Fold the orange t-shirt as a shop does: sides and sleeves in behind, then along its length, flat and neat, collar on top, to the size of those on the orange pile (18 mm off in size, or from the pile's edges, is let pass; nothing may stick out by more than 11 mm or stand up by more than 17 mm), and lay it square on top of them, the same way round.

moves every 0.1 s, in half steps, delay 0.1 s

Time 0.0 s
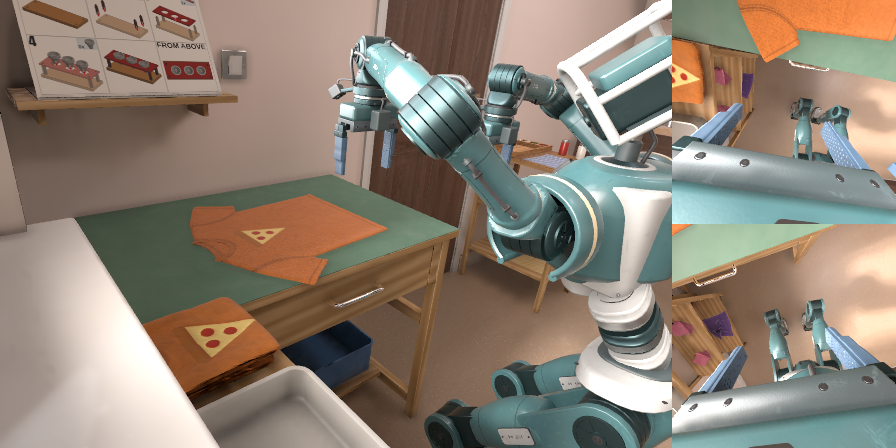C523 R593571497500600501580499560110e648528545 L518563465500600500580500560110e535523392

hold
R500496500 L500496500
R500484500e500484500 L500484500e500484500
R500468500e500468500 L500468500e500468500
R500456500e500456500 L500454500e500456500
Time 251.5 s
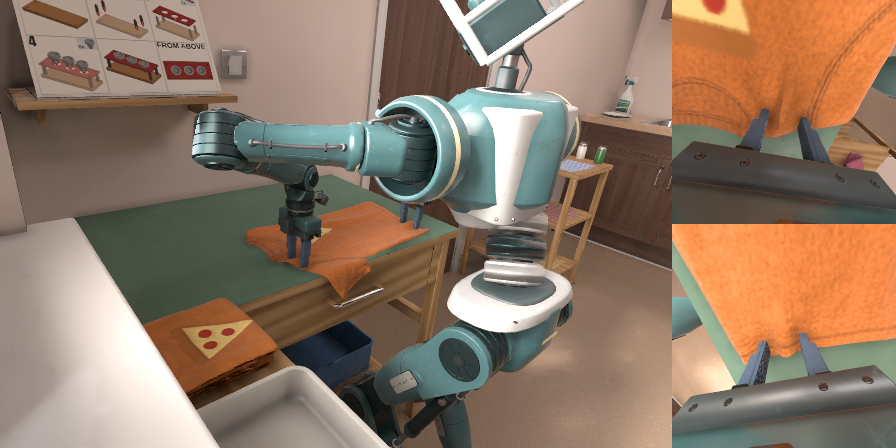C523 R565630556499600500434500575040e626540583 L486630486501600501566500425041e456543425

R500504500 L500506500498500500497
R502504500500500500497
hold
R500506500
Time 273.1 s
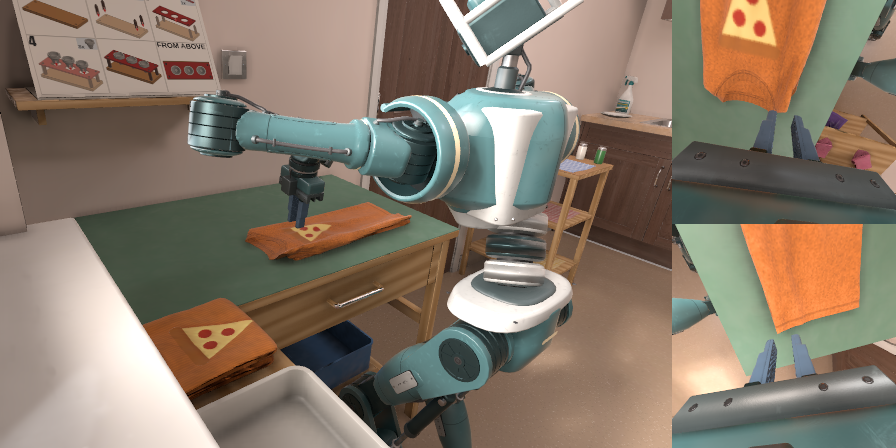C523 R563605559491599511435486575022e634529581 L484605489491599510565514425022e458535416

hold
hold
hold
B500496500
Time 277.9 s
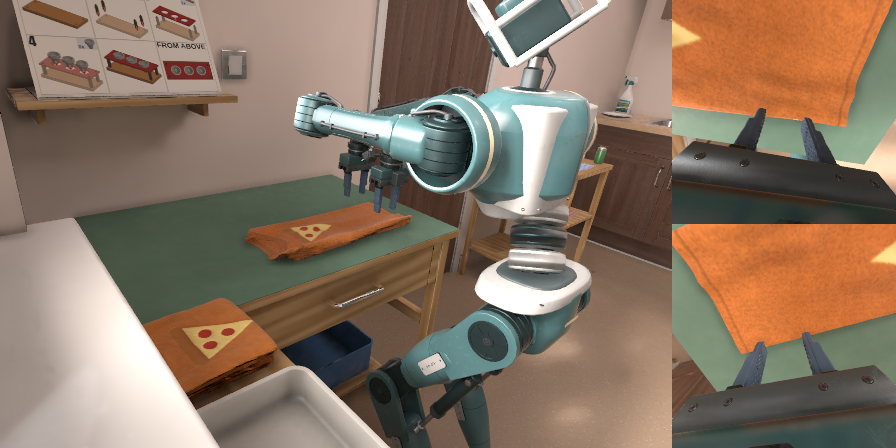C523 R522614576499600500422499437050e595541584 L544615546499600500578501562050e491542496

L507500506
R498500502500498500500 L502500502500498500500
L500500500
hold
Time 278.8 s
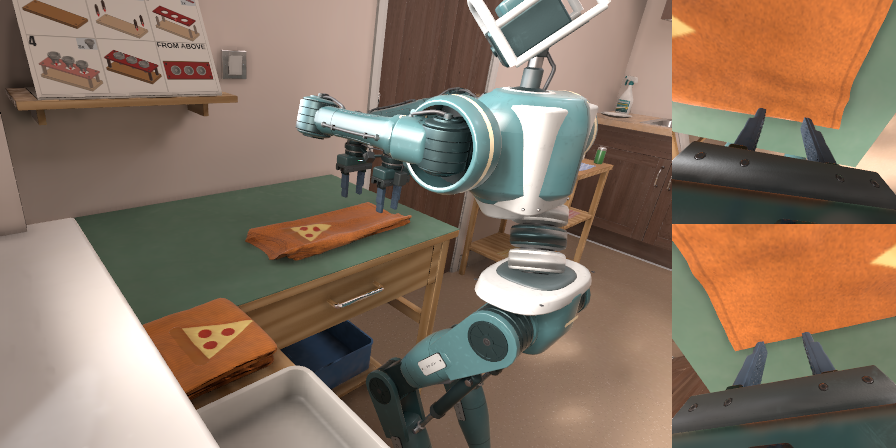C523 R520615576500600500425500434050e592541583 L545616547500600500576500565050e492543497

R500520500e498510498 L500520500
R500526500e495514497 L500524500e503510503
R498530500e498508498 L500530500e502512502
R500530500e497518497 L500528502e502502502
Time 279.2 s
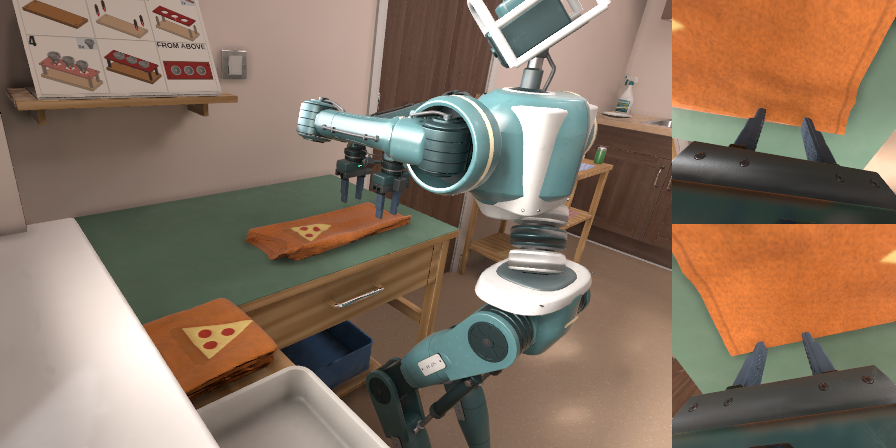C523 R520620576500600500425500434050e592543582 L545621547500600500576500565050e493545497

R500530500 L500532500e503516503
R500526500 L500526500
R500522500 L500522500
R500518500 L500516500502500498500
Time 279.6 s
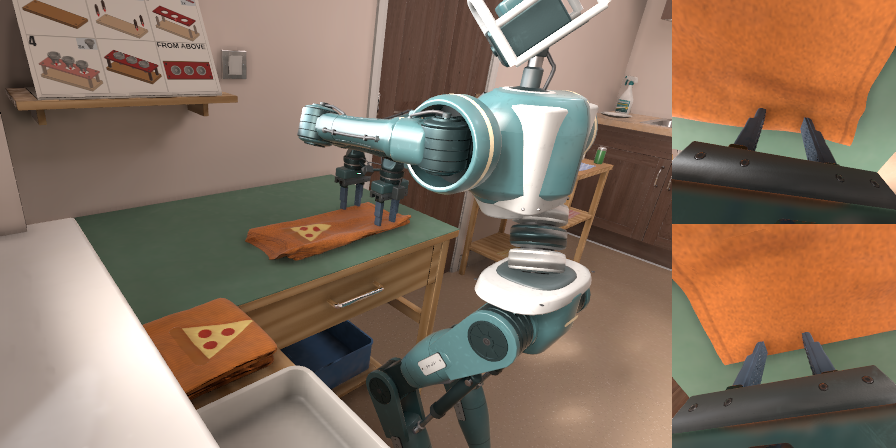C523 R520626576500600500425500434050e591547581 L545627547500600500576500565050e493548498

R500512500500502500500 L500512500
R500506500 L500508500500500500500
hold
hold
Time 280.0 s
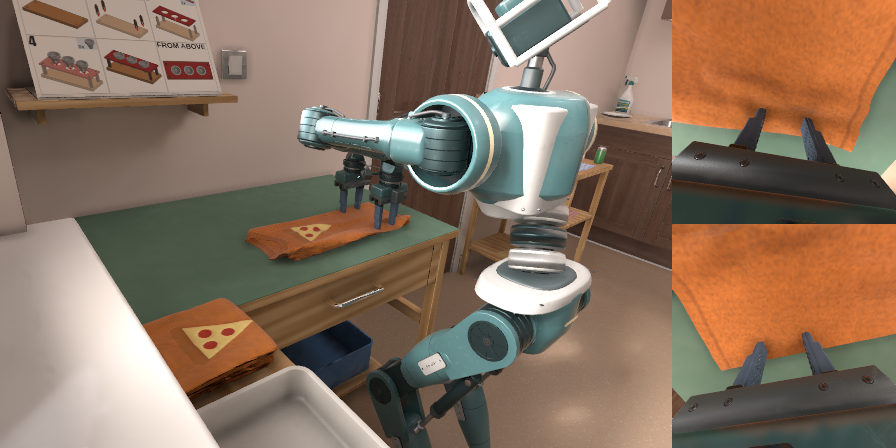C523 R520628576500600500424500435050e591548581 L545629547500600500576500565050e493550498

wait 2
R500502500
R500504500 L500504500
R500508500
R500508500 L500504500
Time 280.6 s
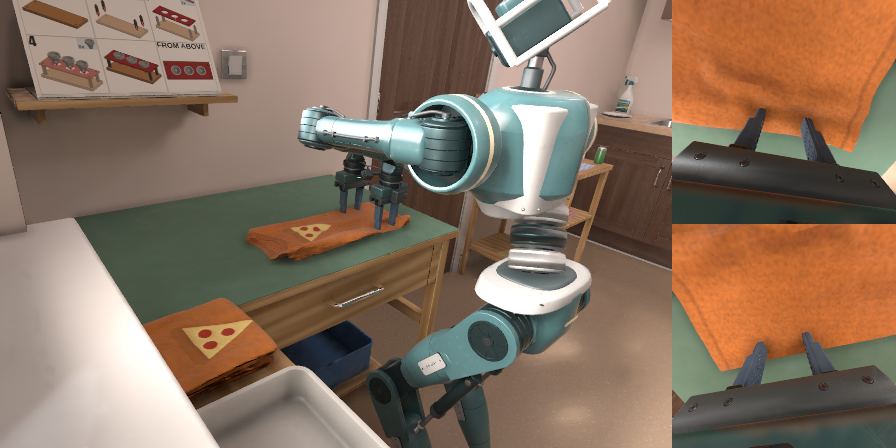C523 R520629576500600500424500435050e591549581 L545629547500600500576500565050e494550498

R500506500 L500504500
R500506500
R500508500 L500504500
L500506500
hold
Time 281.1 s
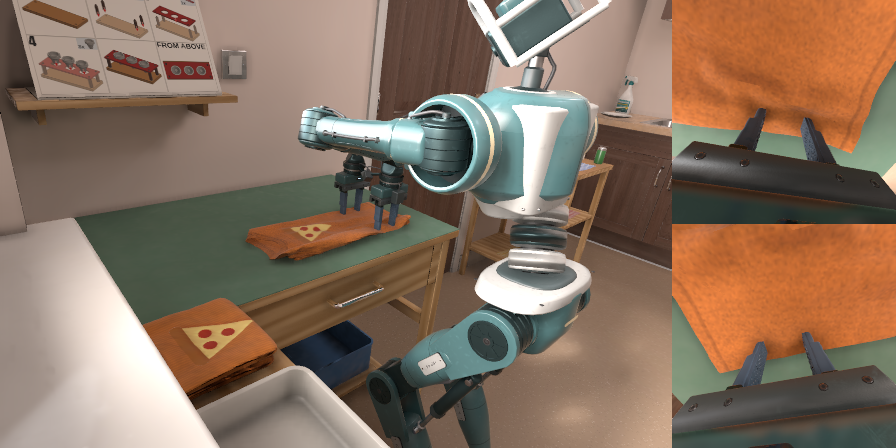C523 R520629576500600500424500435050e590549581 L545629547500600500576500565050e494550498

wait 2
R500506500500500500490 L498504500500500500486
R500506500500500500490
R500506500500500500490 L500506500
hold
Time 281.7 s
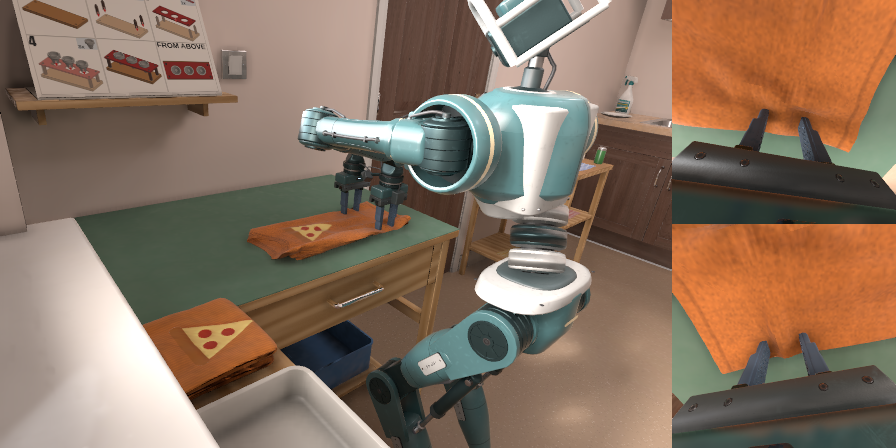C523 R520629576500600500424500435041e590549581 L545629547500600501576500565038e494550498

R500506500500500500497
hold
R500508498
hold
R500506500
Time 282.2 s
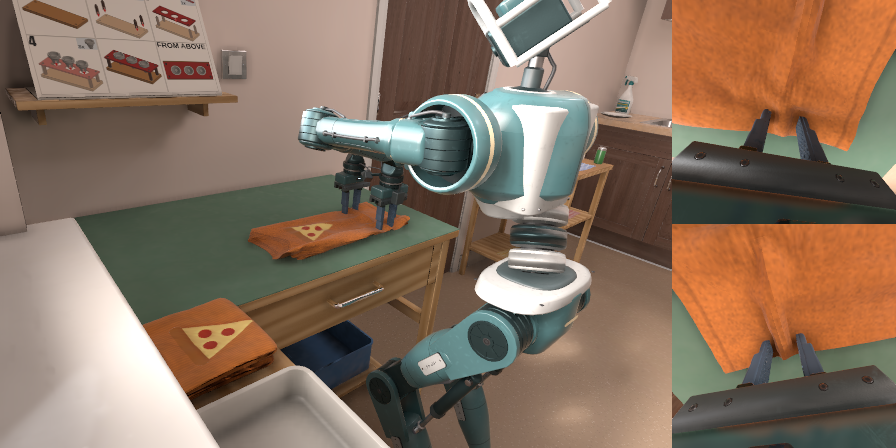C523 R520629576500600501424500435034e590549581 L545629547500600501576500565036e494550498

hold
R500506500498500500503
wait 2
R502506500500500500497
hold
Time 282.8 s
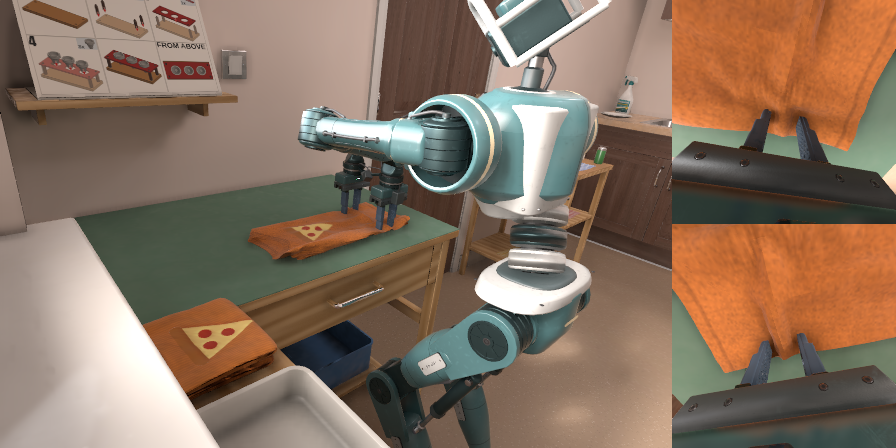C523 R520629576500600500424500435037e590550581 L545629547500600501576500565036e494550498

hold
hold
R500506500500500500490 L498506500498500500490
R500506500500500500490 L498506500498500500490
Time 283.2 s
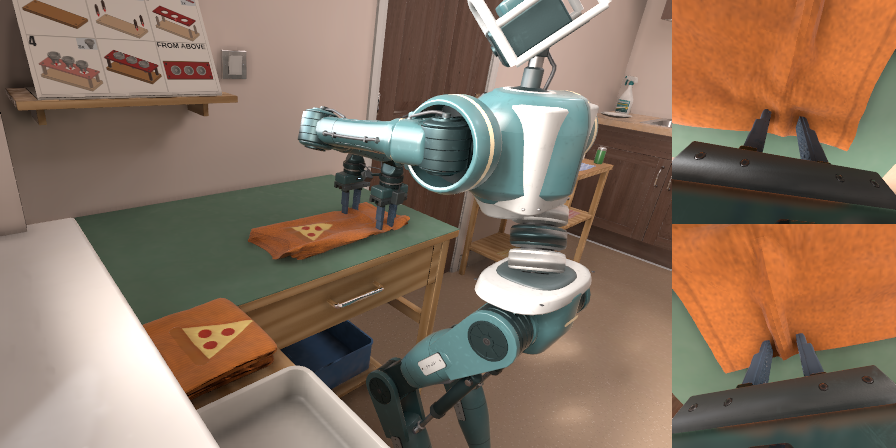C523 R520629576500600500424500435030e590549581 L545629547500600501576500565036e494550498

R500508498500500498496 L500506500500500500490
L500506500500500500496
hold
L498506498500500500497
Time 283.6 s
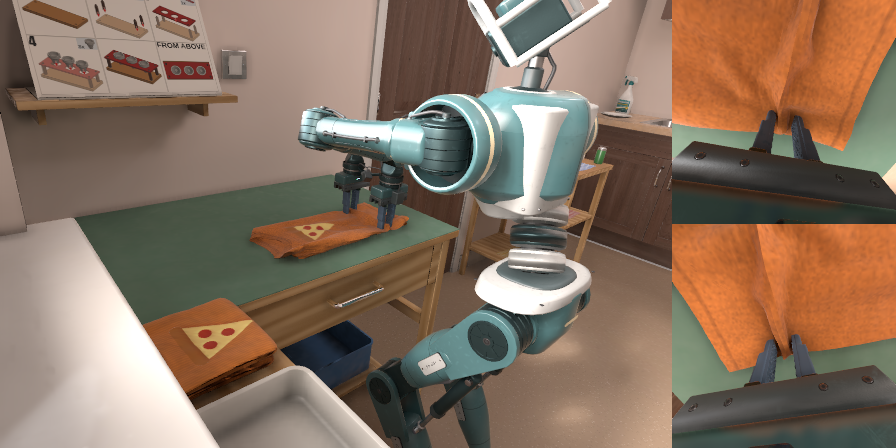C523 R520629576500600501424501435022e590549580 L545629547500600501576500565023e494550498

hold
hold
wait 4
R502506500498500500490 L500506500498500500479
R502508500498500500490
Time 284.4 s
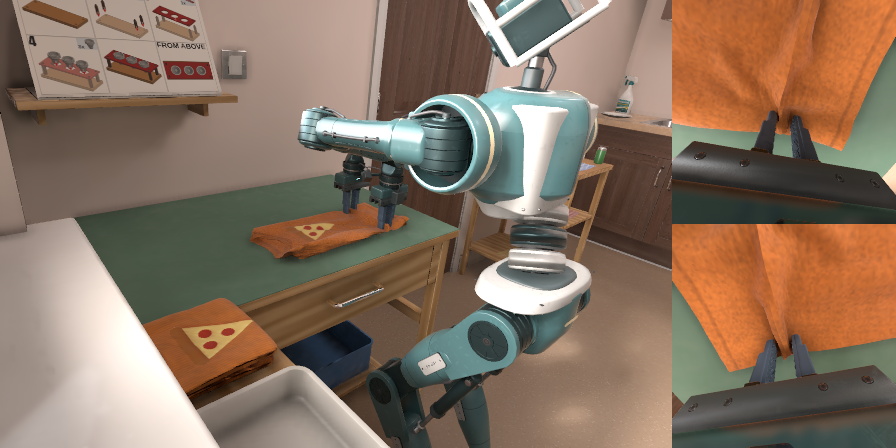C523 R520629576500600501424500435022e590549580 L545629547500600501576499565021e493550498

R502508500500500500491
R500508498500500500493
R500508498500500500495
hold
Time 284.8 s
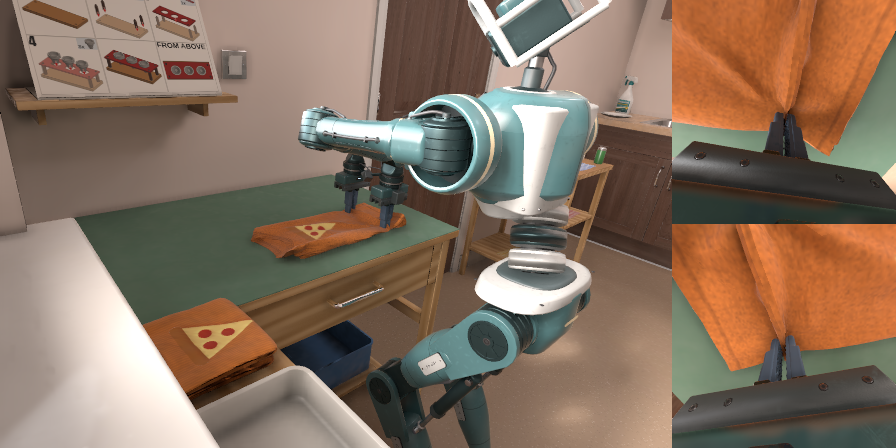C523 R520629576500600501424500435007e590549581 L545629547500600501576499565004e494550498

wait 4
R500506500
hold
hold
R498500498498500502500 L497500497498500502500
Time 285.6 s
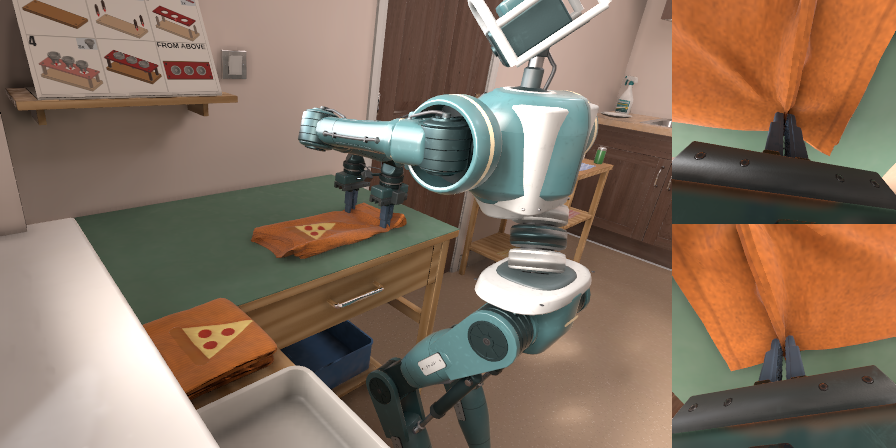C523 R520629576500600501424500435007e590549581 L545629547500600501576499565004e494550498

R497492495495500503500 L495492495495498503500
R495482495492500507500 L493482494492498507500
R495472495492498509500 L493474494492500509500
R495468495492498509500 L493470494492500510500
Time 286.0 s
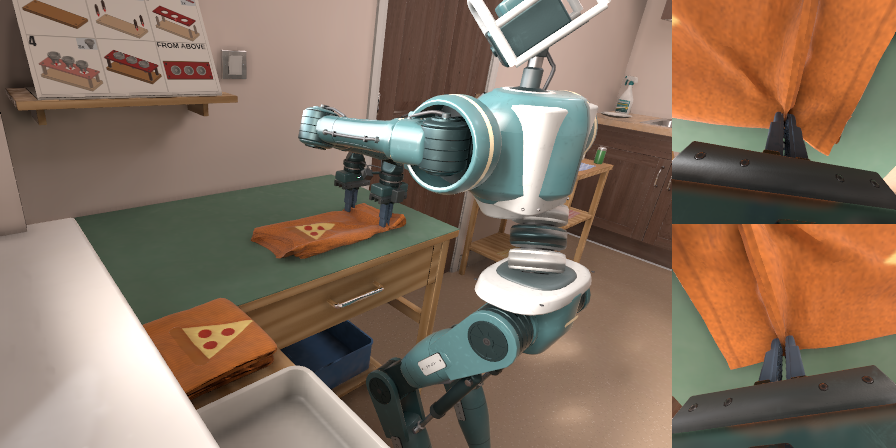C523 R519627575497600497424496435007e592549582 L544628547498600498575503566004e494549499

R493468494492500509500 L493470494492500510500
R493474496492500509500 L495476495492500509500
R497482497494500507500 L497482497495500505500
R498492498 L498490498
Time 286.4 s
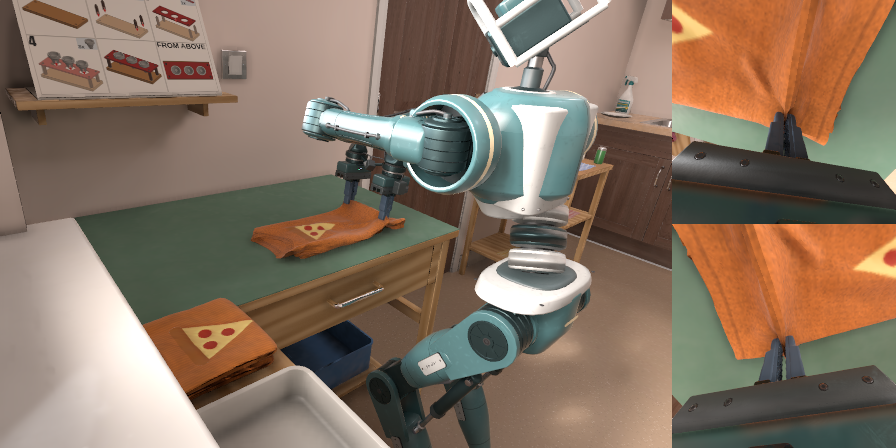C523 R518621574491599492425488435007e595547585 L543622545491599492575512565004e496545501

hold
L498500500500500502500
hold
R500500500
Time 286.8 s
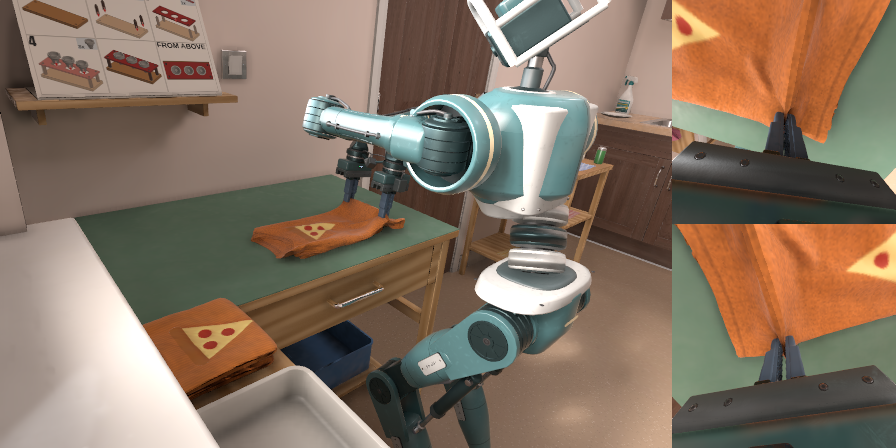C523 R518620574489599491425486435007e596547585 L543620545490599491575514565004e496544501

R500500500498500500500
R498494500498500502500 L500496498498500502500
R497490497495500505500 L498490498495500505500
R495482497492500509500 L495482497492500509500
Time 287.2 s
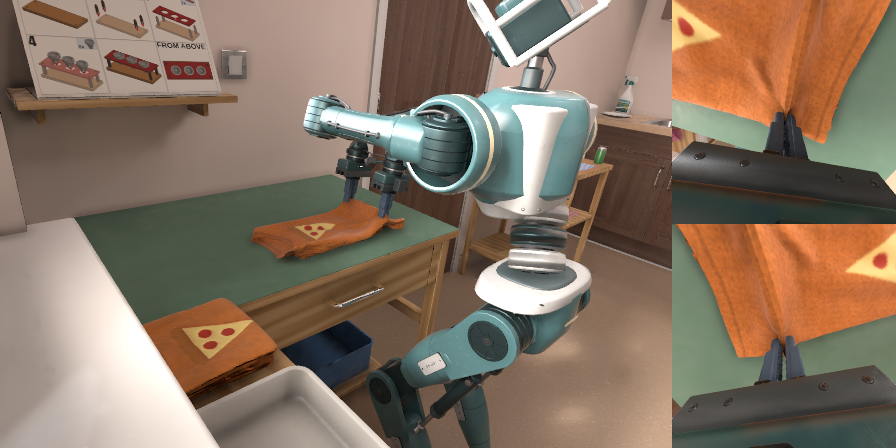C523 R518620574489599490425485435007e596547585 L543620545489599490575515565004e496544502

R493478494489500512500 L493478492489500512500
R490474492486500516500 L490474490486500516500
R488472489484500519500e523498515 L488472489484500519500
R486472489484500519500 L486472489484500519500
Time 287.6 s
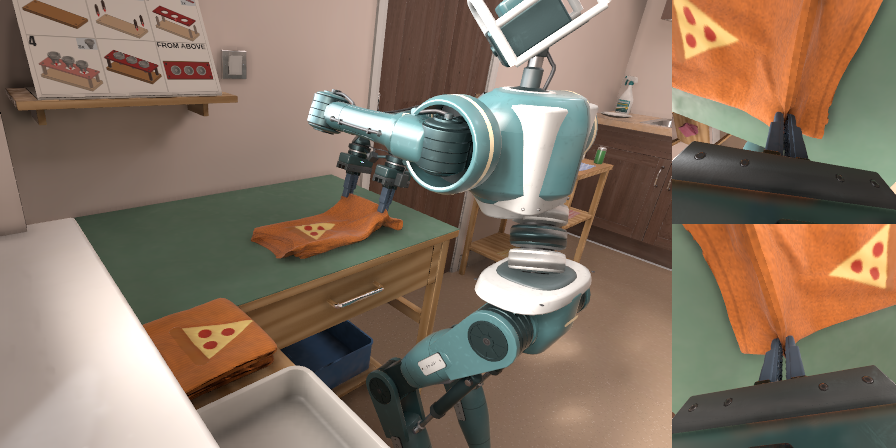C523 R516615572481597483427474437007e600547588 L541616544481597483573526563004e499541504

R484474488484502519500 L486476487484500519500
R483478486481500521500 L484478486483500521500e523482517
R484482486481500521500 L484480486481500522500e528482520
R483484486481500522500 L483484484481500522500e534472522
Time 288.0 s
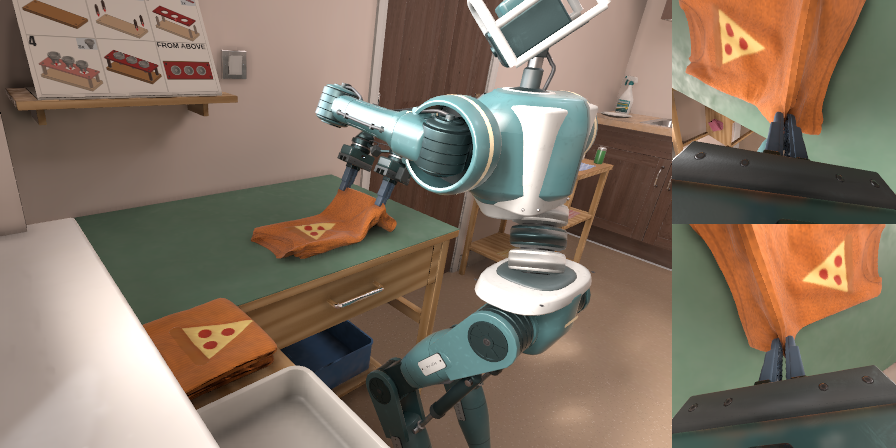C523 R513610570468590471432457441007e604548590 L538610541467590472568543559004e504537508

R481486484481500522500 L481486484481500521500e535470520
R483488484484500519500 L483488486484500519500e530472515
R486492489486500516500 L486490487486500516500e526484514
R490494492489500512500 L490494490489500512500e522486511
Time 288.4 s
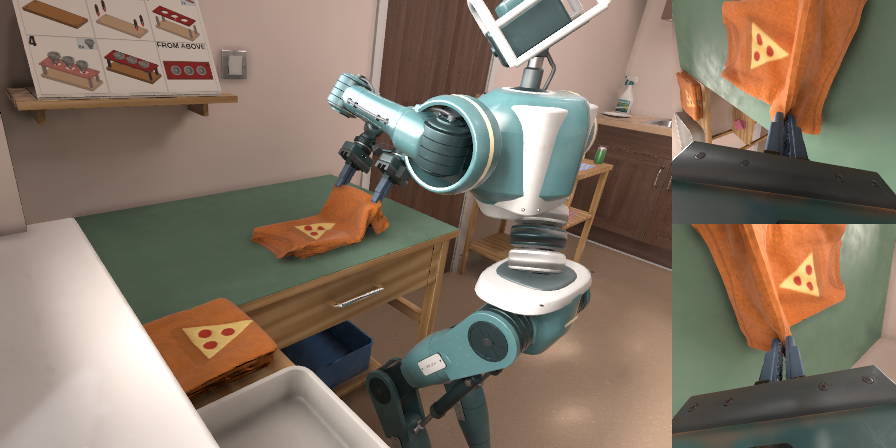C523 R509606567455580460440440448006e608554591 L534607538454580460560560552004e511531512

R491496494494502509500 L493498494492500509500e515486505
L497498497e509492504
R498500498498500502500 Le502496500
hold
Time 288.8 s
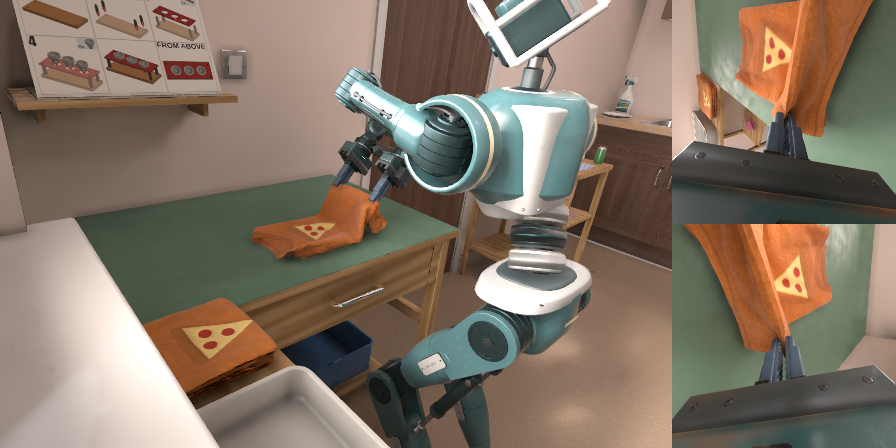C523 R507606565449574456443433452006e609556592 L532606536449574456556567548004e514529514

R500502500500500500500
hold
hold
hold
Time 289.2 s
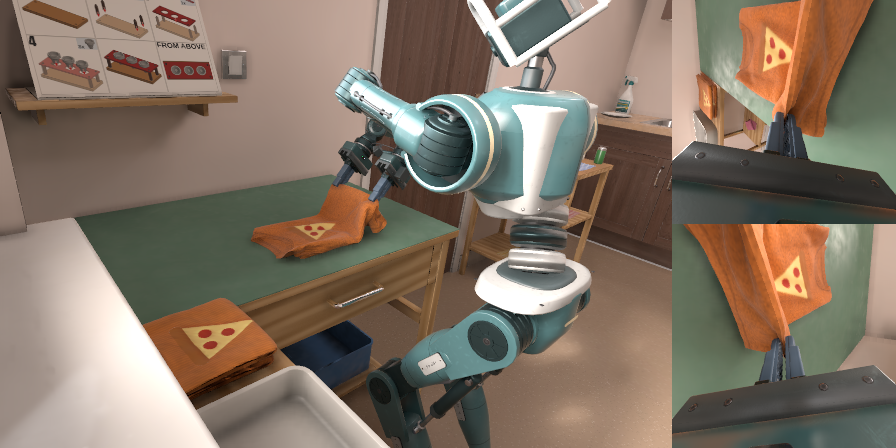C523 R507606565449574456444433452006e609557591 L532606536449574456556567548004e514529514

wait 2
R497500497 L497502497
R495502495 L493504494500500502500
R491504492498500502500 L491506492
R490508492497500503500 L490506492497498503500
R490508492497500505500 L490508492
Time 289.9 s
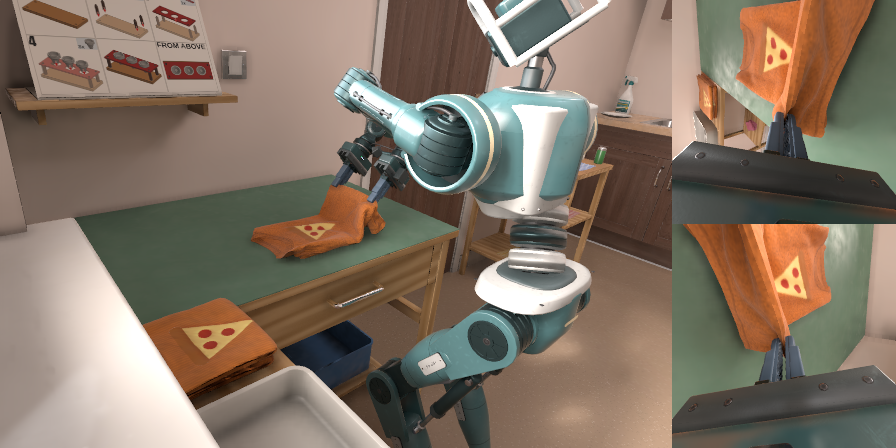C523 R506606564449574456444433452006e608557591 L531607535449574456556567548004e513529513

R491508492 L491508492497500505500
R493508494497500503500 L493508494495500505500
R497508495497500505500 L497508497495500505500
R500508498 L500508500
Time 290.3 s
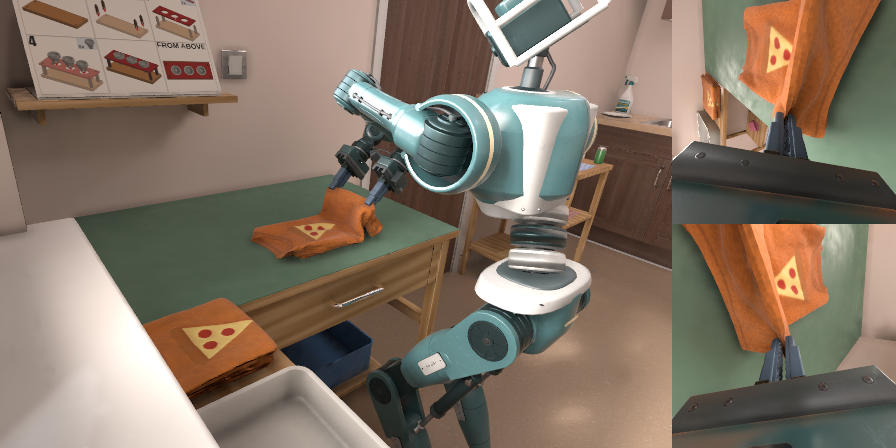C523 R505608562447572454446430453006e608560590 L530609534447571454553570547004e513530514

R503508503 L503508503
R509506508 L509506506
R514506513 L514504511500500498500
R521504519500498498500 L521504519502500498500
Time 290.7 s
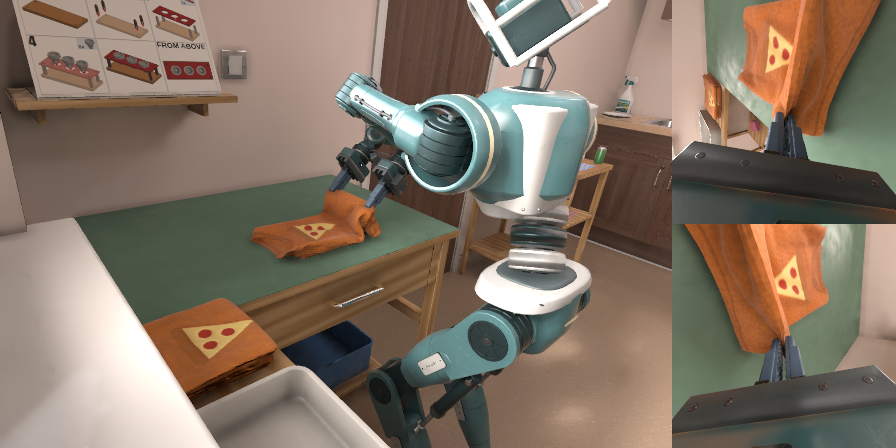C523 R505610563446570454447429454006e609561590 L530611534446570453553571546004e515532515

R524504520 L524504522502500498500
R524506522502500498500 L524506520
R522506519503500497500 L522506519502500498500
R521508519503500497500 L521508519503500497500
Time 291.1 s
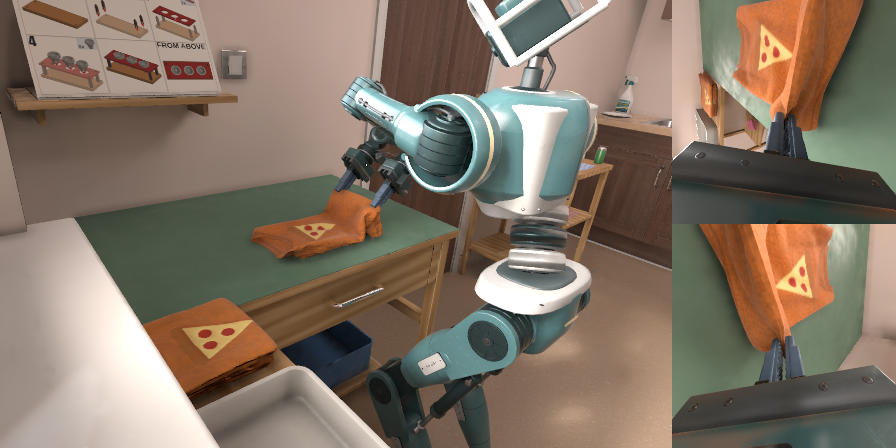C523 R510611567447571454446430453006e613562592 L535611538447571454553570547004e519534517

R519508516505500495500e511490506 L519510516505500495500
R517512516505500495500e509488506 L519512516505500495500
R517512516505500495500 L517514516505500495500
R517516516503500495500 L517514514503500495500
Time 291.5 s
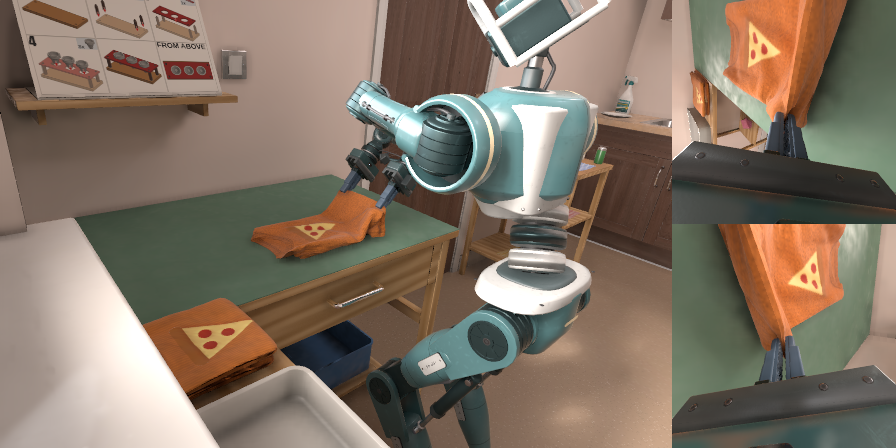C523 R514612570449574456444433451006e615560593 L539613542449574456555567549004e522536519

R517514514503500495500 L517514514503502495500
R517516514505500495500 L516516514505502495500e509506504
R516516514505500495500 L516516514505500495500e511504504
R513516515505500495500 L516516514506500493500
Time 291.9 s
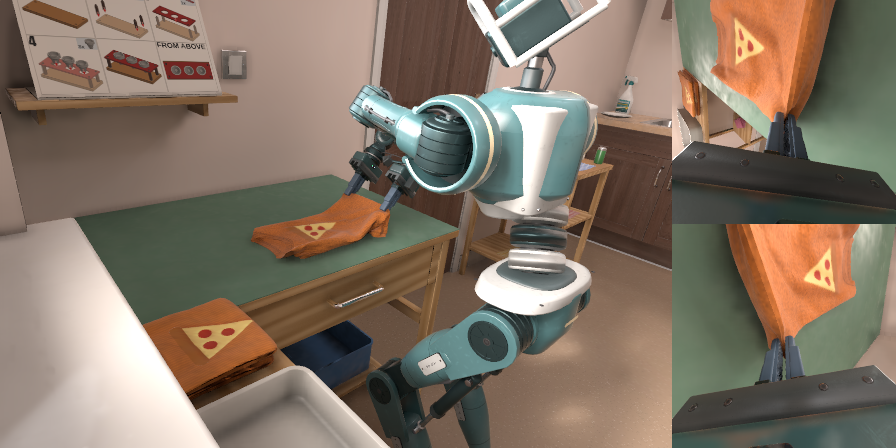C523 R518616574452577458442437449006e617560594 L543617545452577459558563551004e524538520

R515516516506500493500 L516518514506500493500
R516516514506500493500 L514518513506500493500
R514518511506500493500 L514518513505500495500
R512518511505500495500 L512516511505500495500
